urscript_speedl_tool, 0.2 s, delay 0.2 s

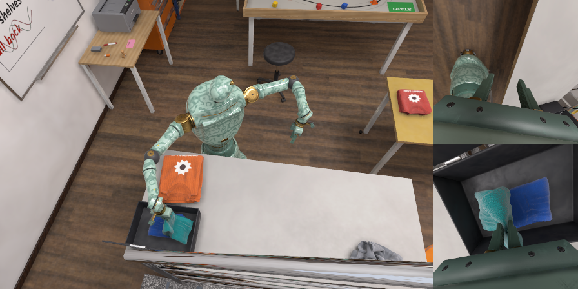R -439 1595 497, 7 99 -12, -98 9 19, 9. L 366 1611 1024, -29 91 -30, -17 -35 -92, 50. Base. Camera 1766, -8 85 53, 100 9 0

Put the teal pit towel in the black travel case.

speedl(in_tool([-0.005, 0.082, 0.066, 0.13, -0.01, -0.02]), a=5) # right
rq_move(242) # right
speedl(in_tool([0.000, 0.000, 0.000, 0.00, 0.00, 0.00]), a=5) # left
rq_move(138) # left
set_base([0.000, 0.000, 0.00])
